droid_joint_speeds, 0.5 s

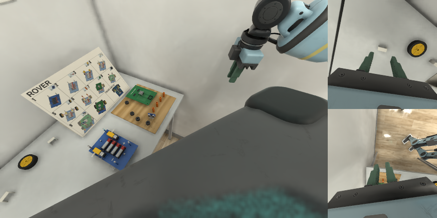R joints 69 85 -34 121 95 -105 -22, 354 -438 1067, 0 0 -100, -84 55 0, 19. L joints 70 73 -67 87 -100 74 65, 438 523 840, 0 -1 -100, 79 -61 1, 49. Torso joints 464. Base. Camera 142 -34 1372, 52 -27 -81, -46 -89 0

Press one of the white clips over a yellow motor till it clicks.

[0.00, 0.00, 0.00, 0.00, 0.00, 0.00, 0.00, 0.83, 0.06, -0.02, -0.15, -0.05, 0.02, -0.10, -0.01, 0.56, 0.000, 0.000, 0.000, 0.000]
